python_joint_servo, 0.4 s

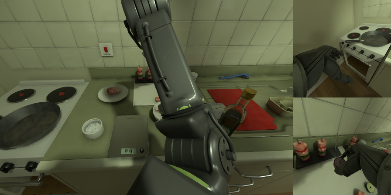R joints 139 22 128 95 3 4 -116, 407 -671 134, 39 -9 -92, -24 -97 -1, 19, tips 13 17 104, 13 60 105, 5 37 54, -8 34 49, -18 34 44. L joints 113 89 -96 125 87 -60 59, 459 294 211, 9 -46 -88, -98 -18 0, 72, tips 13 3 104, 18 -82 105, 4 -82 105, -11 -82 102, -23 -83 89. Torso joints 748. Base. Head -58 40. Camera 98 -72 498, 41 -65 -64, -85 -53 0
right.servo_j([2.425, 0.379, 2.238, 1.664, 0.048, 0.078, -2.025])
right.gripper.move(0.019)
right.move_thumb(0.013, 0.017, 0.104)
right.move_index(0.013, 0.060, 0.105)
right.move_middle(0.005, 0.037, 0.054)
right.move_ring(-0.008, 0.034, 0.049)
right.move_little(-0.018, 0.034, 0.044)
left.servo_j([1.975, 1.558, -1.680, 2.184, 1.525, -1.043, 1.031])
left.gripper.move(0.072)
left.move_thumb(0.013, 0.003, 0.104)
left.move_index(0.018, -0.082, 0.105)
left.move_middle(0.004, -0.082, 0.105)
left.move_ring(-0.011, -0.082, 0.102)
left.move_little(-0.023, -0.083, 0.089)
torso.move(0.748)
base.move(0.000, 0.000, 0.000)
head.move(-1.011, 0.696)

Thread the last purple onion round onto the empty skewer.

right.servo_j([2.327, 0.628, 2.241, 1.093, 0.107, 0.397, -2.163])
right.gripper.move(0.004)
right.move_thumb(0.014, 0.030, 0.102)
right.move_index(0.014, 0.050, 0.103)
right.move_middle(0.005, 0.038, 0.053)
right.move_ring(-0.009, 0.035, 0.047)
right.move_little(-0.018, 0.035, 0.043)
left.servo_j([1.975, 1.556, -1.681, 2.185, 1.523, -1.043, 1.033])
left.move_middle(0.004, -0.083, 0.105)
head.move(-1.009, 0.697)
